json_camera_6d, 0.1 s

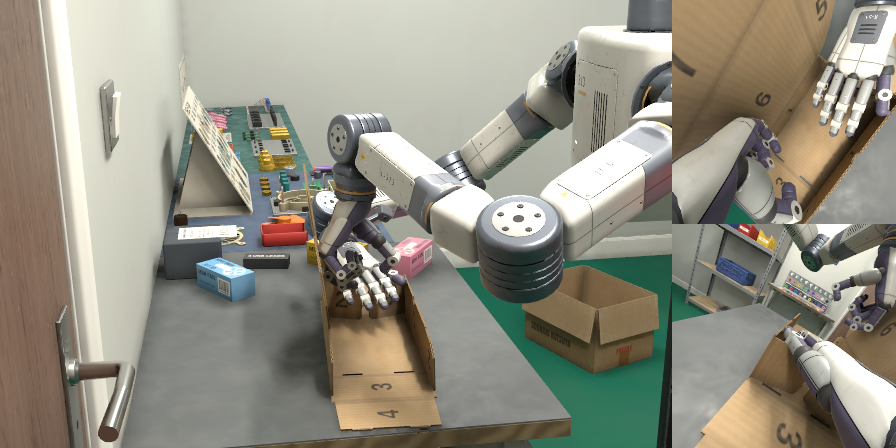R 73 155 1497, 30 95 -6, 18 -12 -98, 30, tips 55 104 75, 27 144 97, 4 153 102, -17 144 97, -40 125 81. L 54 88 1300, 52 85 10, 81 -45 -38, 26, tips 16 -19 107, 16 -75 107, 6 -44 74, -10 -40 65, -21 -39 59. Base. Camera 582, -2 -96 -28
{"right": {"position": [0.073, 0.155, 1.497], "rotation": [0.939, -0.279, 0.202, 0.175, -0.116, -0.978], "gripper": 0.030, "thumb": [0.055, 0.104, 0.075], "index": [0.027, 0.144, 0.097], "middle": [0.004, 0.153, 0.102], "ring": [-0.017, 0.144, 0.097], "little": [-0.040, 0.125, 0.081]}, "left": {"position": [0.054, 0.088, 1.300], "rotation": [0.280, -0.275, 0.920, 0.807, -0.451, -0.381], "gripper": 0.026, "thumb": [0.016, -0.019, 0.107], "index": [0.016, -0.075, 0.107], "middle": [0.006, -0.044, 0.074], "ring": [-0.010, -0.040, 0.065], "little": [-0.021, -0.039, 0.059]}, "base": [0.000, 0.000, 0.000]}

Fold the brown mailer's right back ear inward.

{"right": {"position": [0.075, 0.167, 1.502], "rotation": [0.935, -0.296, 0.197, 0.174, -0.101, -0.980], "gripper": 0.031, "thumb": [0.054, 0.102, 0.078], "index": [0.027, 0.144, 0.097], "middle": [0.004, 0.153, 0.102], "ring": [-0.017, 0.144, 0.097], "little": [-0.040, 0.124, 0.084]}, "left": {"position": [0.013, 0.090, 1.296], "rotation": [0.290, -0.279, 0.916, 0.803, -0.449, -0.391], "gripper": 0.032, "thumb": [0.015, -0.014, 0.109], "index": [0.015, -0.080, 0.110], "middle": [0.006, -0.044, 0.074], "ring": [-0.010, -0.040, 0.065], "little": [-0.021, -0.039, 0.059]}, "base": [0.000, 0.000, 0.000]}
